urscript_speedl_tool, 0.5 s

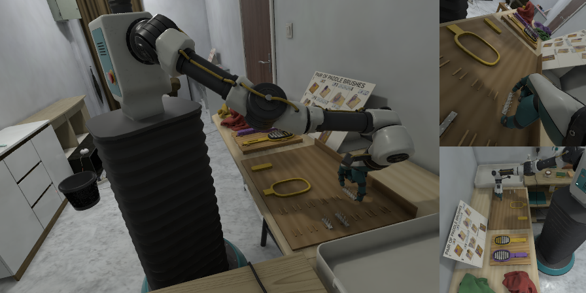R 339 494 624, 0 100 0, -18 0 98, 43, tips 15 7 124, 15 87 125, 6 43 74, -10 40 66, -21 39 60. Base. Camera 525, -6 42 90, 99 14 0

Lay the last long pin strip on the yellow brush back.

speedl(in_tool([0.004, 0.005, 0.000, 0.00, 0.00, 0.00]), a=5)
rq_move(152)
set_thumb([0.001, 0.009, 0.000])
set_index([0.000, -0.008, 0.000])
set_middle([0.000, 0.000, 0.000])
set_ring([0.000, 0.000, 0.000])
set_little([0.000, 0.000, 0.000])
set_base([0.000, 0.000, 0.000])
